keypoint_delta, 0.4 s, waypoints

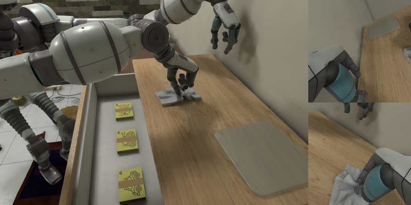R 101 391 577, 0 100 5, 98 -1 20, 0, tips 22 49 152, 25 68 154, 9 56 79. L 285 298 757, 1 100 0, -57 0 82, 22, tips 21 -28 153, 22 -88 155, 9 -54 93. Camera 1377, 1 62 79, 100 -1 0

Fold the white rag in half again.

R500489500t504532485i506467483m500500500 L500500500t500500500i500500500m500500500
